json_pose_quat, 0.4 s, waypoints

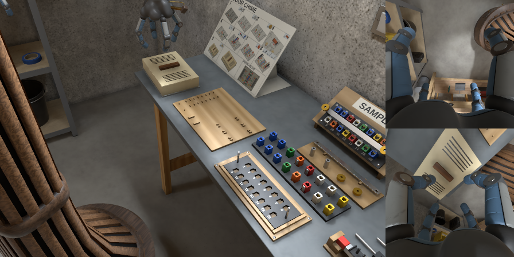R 621 24 183, 1 0 -100, -86 51 -1, 97, tips 0 -58 179, 58 0 179, 0 59 179, -58 0 178. L 293 654 277, 0 0 -100, 39 -92 0, 195, tips 0 110 179, 110 0 179, 0 -110 179, -110 0 179. Base. Camera -300 -779 788, 61 43 -66, 57 -82 0
{"right": {"position": [0.621, 0.024, 0.183], "rotation": [0.005, -0.496, 0.868, 0.000], "gripper": 0.097, "thumb": [0.000, -0.058, 0.179], "index": [0.058, 0.000, 0.179], "middle": [0.000, 0.059, 0.179], "ring": [-0.058, 0.000, 0.178]}, "left": {"position": [0.293, 0.654, 0.277], "rotation": [0.001, -0.980, -0.197, 0.001], "gripper": 0.195, "thumb": [0.000, 0.110, 0.179], "index": [0.110, 0.000, 0.179], "middle": [0.000, -0.110, 0.179], "ring": [-0.110, 0.000, 0.179]}, "base": [0.000, 0.000, 0.000]}

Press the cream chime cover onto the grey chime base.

{"right": {"position": [0.607, 0.032, 0.204], "rotation": [0.001, -0.496, 0.868, 0.000], "middle": [0.000, 0.058, 0.179]}, "left": {"rotation": [0.002, -0.980, -0.197, 0.000]}}
